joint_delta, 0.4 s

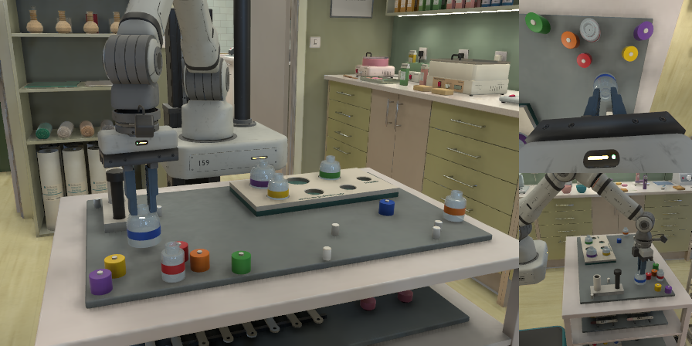R joints 25 41 87 0 53 -29, 611 -254 89, -1 0 -100, 9 -100 0, 19. Torso joints 520. Base. Camera 1320 -330 351, -89 35 -29, 36 93 1

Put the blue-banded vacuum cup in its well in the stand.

R448394619500488552497 B500500500
